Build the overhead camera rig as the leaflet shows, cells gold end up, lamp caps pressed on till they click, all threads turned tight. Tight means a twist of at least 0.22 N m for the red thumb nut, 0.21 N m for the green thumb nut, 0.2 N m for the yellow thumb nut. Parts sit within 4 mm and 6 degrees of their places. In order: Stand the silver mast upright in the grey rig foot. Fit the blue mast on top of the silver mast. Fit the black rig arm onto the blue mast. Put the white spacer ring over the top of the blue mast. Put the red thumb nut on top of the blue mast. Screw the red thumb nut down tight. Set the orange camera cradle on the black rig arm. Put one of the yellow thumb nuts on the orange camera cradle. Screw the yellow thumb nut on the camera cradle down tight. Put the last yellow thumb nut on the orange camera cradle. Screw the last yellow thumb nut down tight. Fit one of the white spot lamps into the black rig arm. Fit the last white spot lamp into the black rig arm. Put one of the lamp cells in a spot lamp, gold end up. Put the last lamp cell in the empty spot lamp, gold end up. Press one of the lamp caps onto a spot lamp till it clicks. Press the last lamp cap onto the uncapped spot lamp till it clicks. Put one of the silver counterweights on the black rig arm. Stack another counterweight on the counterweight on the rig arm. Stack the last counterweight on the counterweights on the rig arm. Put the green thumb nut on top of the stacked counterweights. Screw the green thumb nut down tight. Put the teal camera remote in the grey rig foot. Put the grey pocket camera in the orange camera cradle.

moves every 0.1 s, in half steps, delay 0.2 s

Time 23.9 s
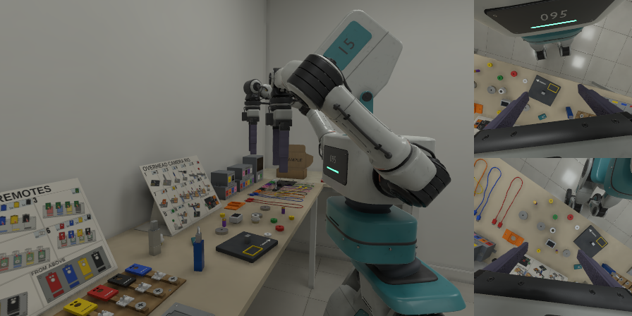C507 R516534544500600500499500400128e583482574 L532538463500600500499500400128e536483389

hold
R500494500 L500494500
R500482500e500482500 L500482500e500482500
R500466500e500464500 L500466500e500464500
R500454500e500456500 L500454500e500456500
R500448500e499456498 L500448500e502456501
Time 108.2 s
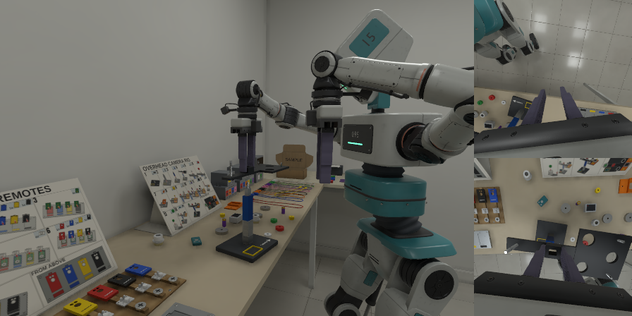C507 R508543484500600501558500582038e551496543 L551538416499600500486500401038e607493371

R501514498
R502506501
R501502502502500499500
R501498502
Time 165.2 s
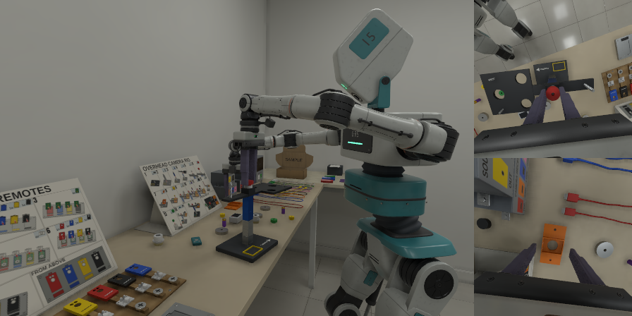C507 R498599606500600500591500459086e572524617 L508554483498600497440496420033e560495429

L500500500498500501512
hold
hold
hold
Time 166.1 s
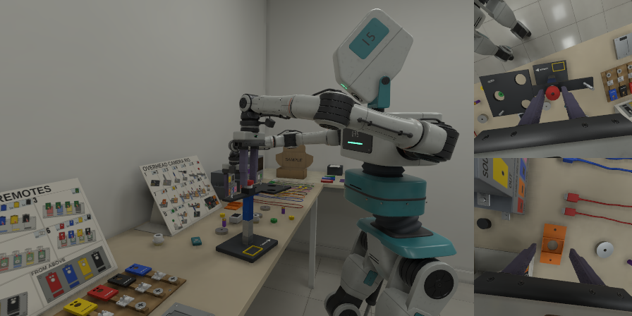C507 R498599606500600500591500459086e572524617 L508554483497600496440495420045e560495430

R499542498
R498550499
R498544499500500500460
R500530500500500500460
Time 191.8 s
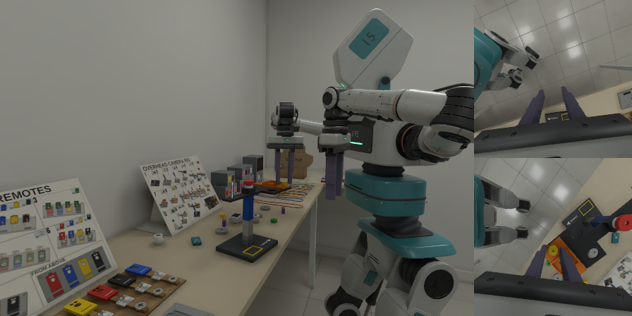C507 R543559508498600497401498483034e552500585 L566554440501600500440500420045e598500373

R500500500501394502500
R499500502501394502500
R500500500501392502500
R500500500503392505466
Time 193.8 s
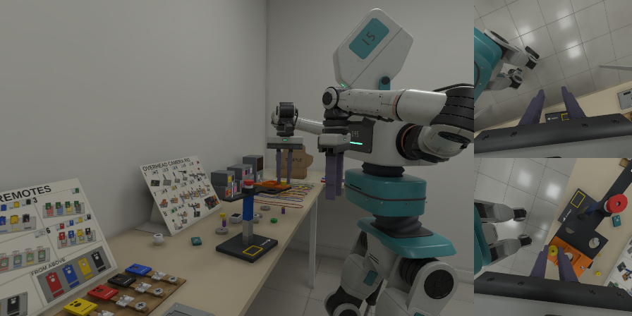C507 R543559508498600497405499530023e553498585 L566554440501600500440500420045e598500373

R500500500499608498500
R500500500499608498500
R500500500499606498500
R500500500499606498500e508478502
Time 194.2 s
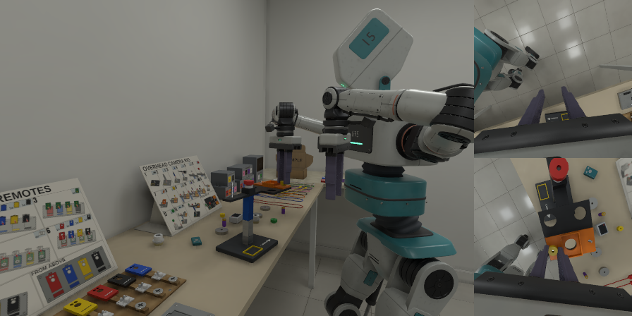C507 R543559508498600497456502590023e553495585 L566554440501600500440500420045e598500373

R500500500499606498500
R500500500499608498500
R500500500499608496500
R500500500499606496512
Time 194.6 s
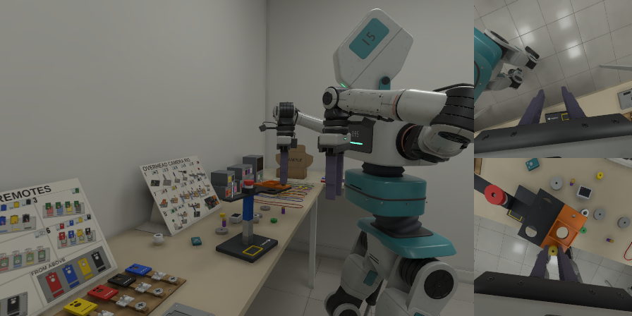C507 R543559508498600497535504594023e555491585 L566554440501600500440500420045e598500373

R500500500499606498500e509474497
R499502502499592498500
R500500500500516500500
R500500500502436501500
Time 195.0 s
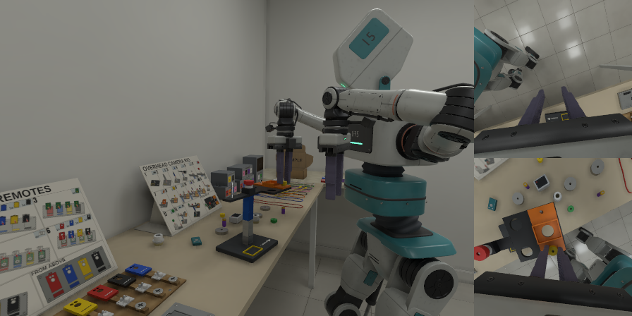C507 R543559508498600497592503540022e556486584 L566554440501600500440500420045e598500373

R500500500501400502500
R500500500501394502500
R500500500503394503500
R500500500501392504500
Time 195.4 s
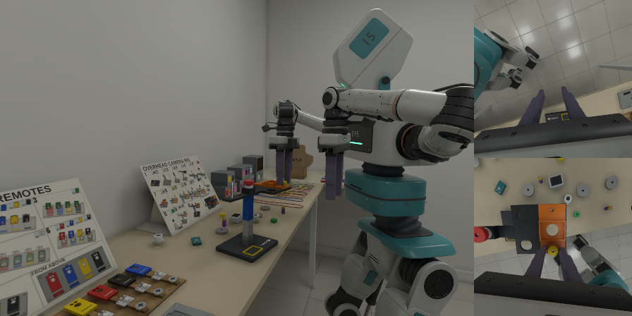C507 R543559508498600497565504576035e556488584 L566554440501600500440500420045e598500373

R500500500501392504500e497514503
R500500500501394502500
R500500500503394503500
R500500500501394504500
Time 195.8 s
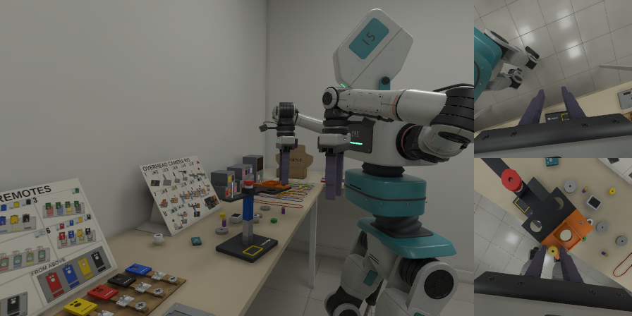C507 R543559508498600497489503599035e554492585 L566554440501600500440500420045e598500373

R500500500501394502500
R499500502501392502500
R500500500501392502500e496512499
R500500500503394505500
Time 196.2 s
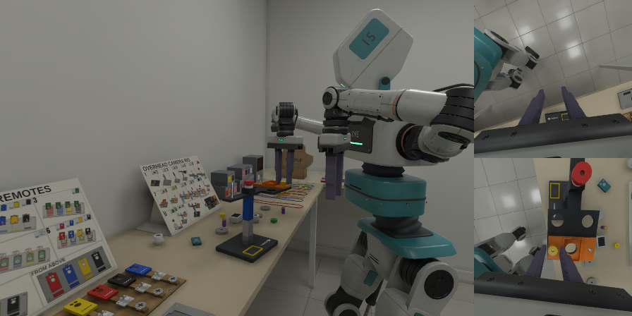C507 R543559508499600497420501561035e553496585 L566554440501600500440500420045e598500373

R501500498501394504500
R500500500501394502500
R499500502503394503500
R500500500503392503500e497510497
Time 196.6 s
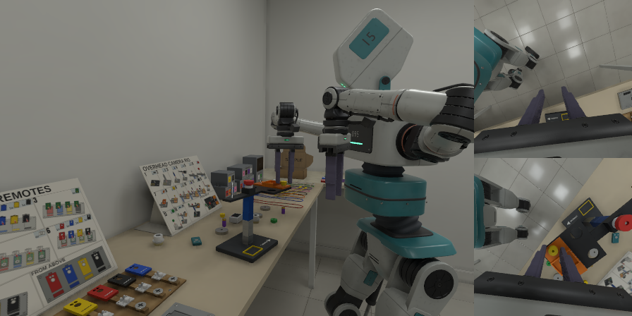C507 R543559508498600497401498484035e552500584 L566554440501600500440500420045e598500373

R500500500501392502500
R500500500501394502500
R500500500501394502500
R500500500501394502465
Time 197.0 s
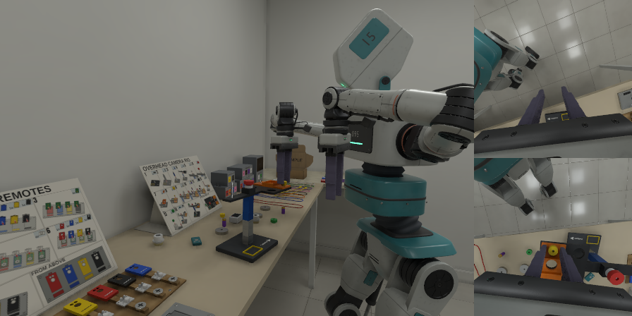C507 R543559508499600497445497417035e551503584 L566554440501600500440500420045e598500373

R500502500503394505500e499506498
R500500500503400505500
R500498500501438502500
R500498500500478500500
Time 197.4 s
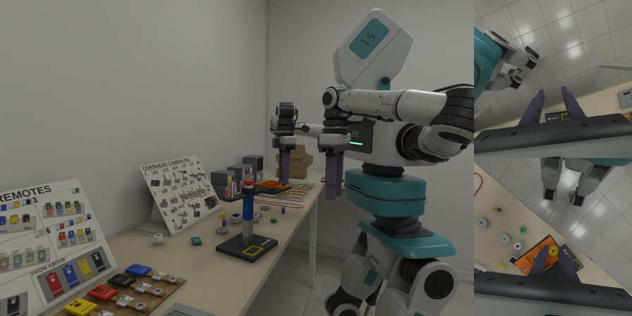C507 R543559508498600497522497402024e551505584 L566554440501600500440500420045e598500373

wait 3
R502500501
hold
hold
R500500500499546498500
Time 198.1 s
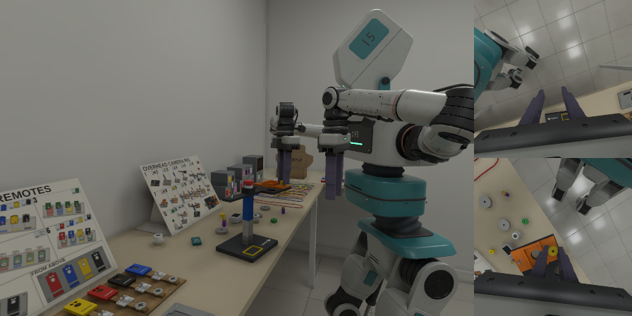C507 R543559508498600497539498408023e551506584 L566554440501600500440500420045e598500373

R500500500499592498500
R500500500499606496500
R500500500499606496500e503482503
R500500500499606498500
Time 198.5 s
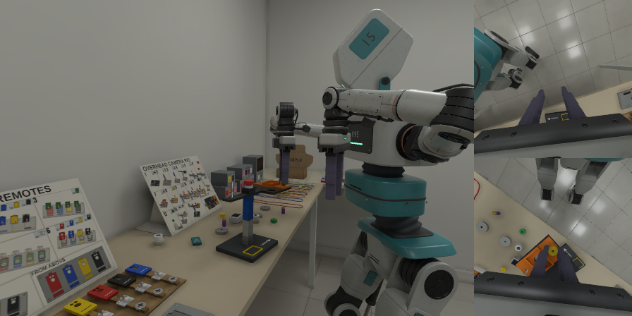C507 R543559508498600497496497400023e551505584 L566554440501600500440500420045e598500373

R499500502499606498500
R499500502499606498500
R500500500499608498500
R500500500499608498500
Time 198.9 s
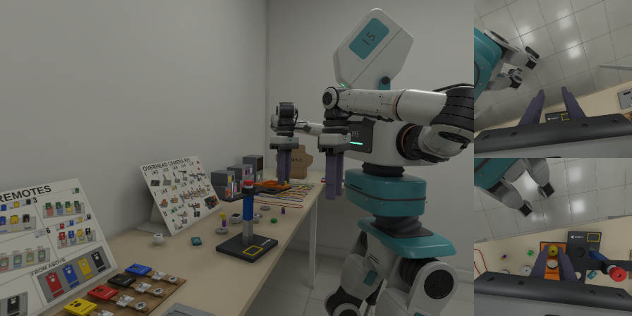C507 R543559508498600497425497434023e551502584 L566554440501600500440500420045e598500373

R500500500497606497500
R500500500497606497500e506480502
R500500500499608498500
R500498500499608496500
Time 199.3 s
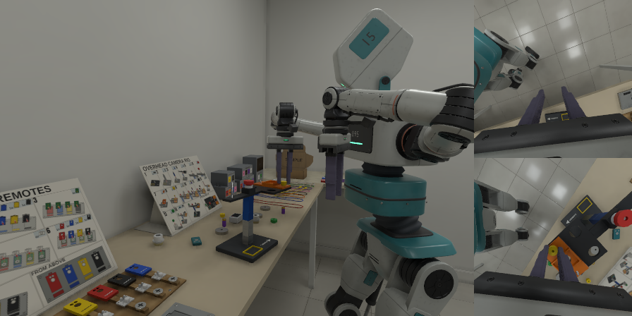C507 R543559508498600497400499510023e552500584 L566554440501600500440500420045e598500373

R500500500499606498500
R500500500499606498500
R500500500499606498500
R500500500499608498500e506480500
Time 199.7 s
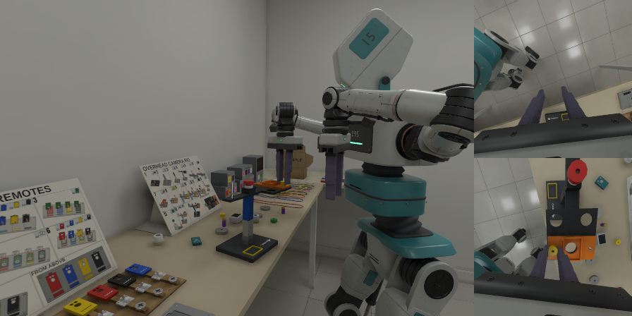C507 R543559508498600497439501579023e553496584 L566554440501600500440500420045e598500373

R500500500499608498500
R500500500499606498500
R499500502499606498500e509476498
R499500502499606496500
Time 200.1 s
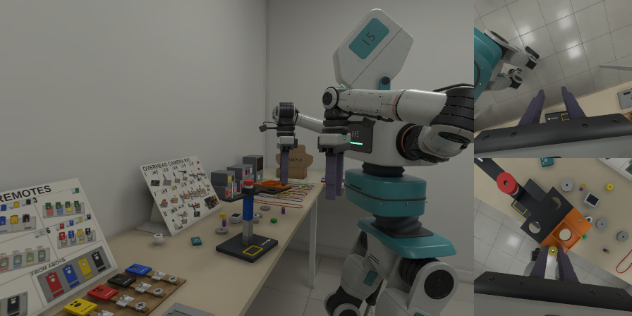C507 R543559508498600497516503599023e554492585 L566554440501600500440500420045e598500373

R500500500499606496511
R502500501499608496500
R502500501499592498500
R500500500500516500500
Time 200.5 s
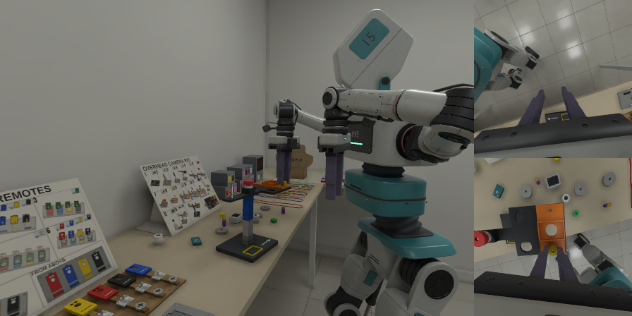C507 R543559508498600497582503556023e556488584 L566554440501600500440500420045e598500373

R500500500502436501500
R500500500501400502500
R500500500501394502500
R500500500503394503500e494514500
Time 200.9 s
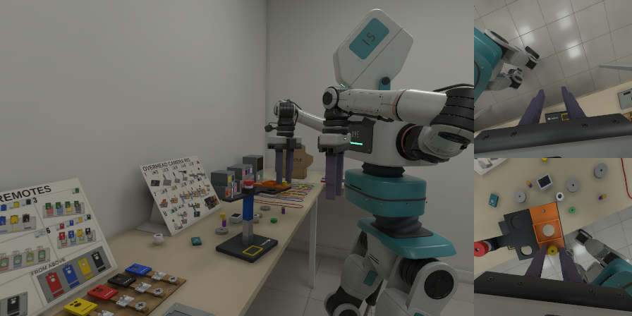C507 R543559508499600497579503561034e556487584 L566554440501600500440500420045e598500373

R500500500501392504500
R500500500501392502500
R500500500501394502500
R500500500501394504500
